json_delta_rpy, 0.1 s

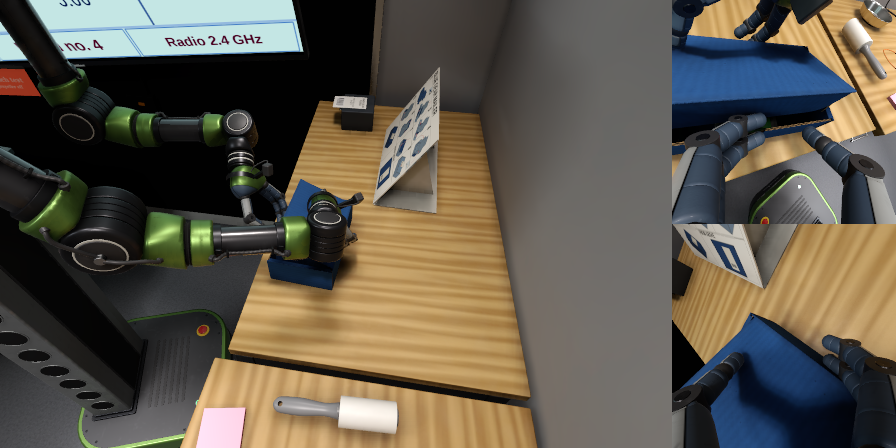R 655 -18 85, 36 49 -79, 28 -87 -41, 86, tips 0 -54 145, 12 49 147, -12 51 146. L 498 -11 96, 42 -55 -72, -63 -75 21, 39, tips 0 29 145, 12 -27 146, -12 -28 147. Base. Camera 533 -634 750, 12 67 -73, 98 -18 0

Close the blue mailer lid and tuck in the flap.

{"right": {"position": {"x": 0.1, "y": -0.2, "z": -1.9}, "grip": 0.57}, "left": {"position": {"x": -2.3, "y": 0.5, "z": -3.8}, "grip": 0.33}}
